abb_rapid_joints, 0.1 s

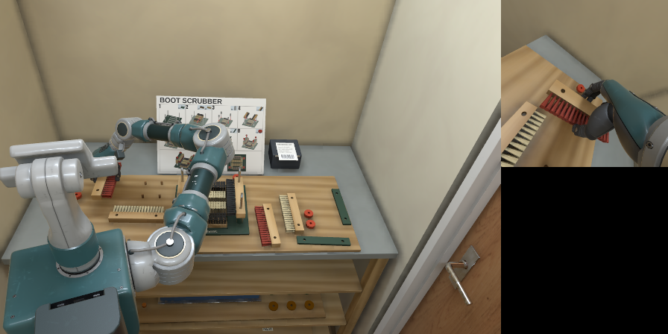R joints 102 35 -112 81 126 -46 -42, 607 -47 113, 0 0 -100, 30 95 0, 55, tips 15 12 124, 23 81 125, 6 81 125, -10 43 56, -22 42 51. Torso joints 678. Base. Camera -437 -106 996, 70 -32 -64, -36 -93 7
MoveAbsJ [101.9,35.4,-112.1,81.4,126.4,-46.1,-42.3], vmax, fine, tool0;
g_MoveTo 54.5;
Set_thumb [15.3,11.7,124.5];
Set_index [23.5,81.2,125.4];
Set_middle [6.3,81.1,125.3];
Set_ring [-9.8,42.8,56.1];
Set_little [-22.0,42.0,51.3];
Set_torso [678.0];
Set_base [0.0,0.0,0.0];

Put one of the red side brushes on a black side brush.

MoveAbsJ [106.6,43.3,-113.3,87.7,127.7,-49.4,-43.9], vmax, fine, tool0;
g_MoveTo 39.7;
Set_thumb [16.3,30.2,122.0];
Set_index [22.6,72.0,124.4];
Set_middle [6.3,70.6,123.3];
Set_ring [-10.7,42.4,56.0];
Set_little [-21.7,42.1,51.4];
Set_base [-0.1,0.0,0.0];
